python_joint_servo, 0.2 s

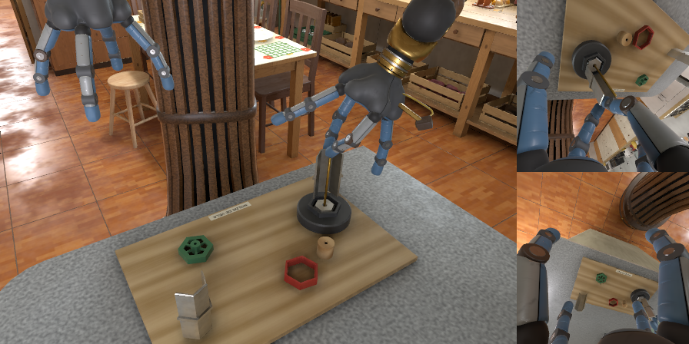R joints 47 99 -77 118 104 -97 -18, 577 -158 1240, 0 0 -100, 0 100 0, 195, tips 0 -110 179, 109 0 179, 0 109 179, -109 0 179. L joints 68 93 -96 109 -65 64 32, 628 261 1106, 0 -49 -87, 100 -4 2, 0, tips 0 8 179, 118 0 176, 0 -9 178, -129 0 171. Torso joints 408. Camera 1278 39 1522, -81 9 -58, 11 99 0
right.servo_j([0.823, 1.731, -1.350, 2.053, 1.814, -1.690, -0.309])
right.gripper.move(0.195)
right.move_thumb(0.000, -0.110, 0.179)
right.move_index(0.109, 0.000, 0.179)
right.move_middle(0.000, 0.109, 0.179)
right.move_ring(-0.109, 0.000, 0.179)
left.servo_j([1.179, 1.627, -1.684, 1.906, -1.134, 1.125, 0.559])
left.gripper.move(0.000)
left.move_thumb(0.000, 0.008, 0.179)
left.move_index(0.118, 0.000, 0.176)
left.move_middle(0.000, -0.009, 0.178)
left.move_ring(-0.129, 0.000, 0.171)
torso.move(0.408)

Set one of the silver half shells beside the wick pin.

left.servo_j([1.181, 1.611, -1.686, 1.901, -1.143, 1.115, 0.538])
left.move_thumb(0.000, -0.003, 0.171)
left.move_index(0.118, 0.000, 0.177)
left.move_middle(0.000, 0.008, 0.168)
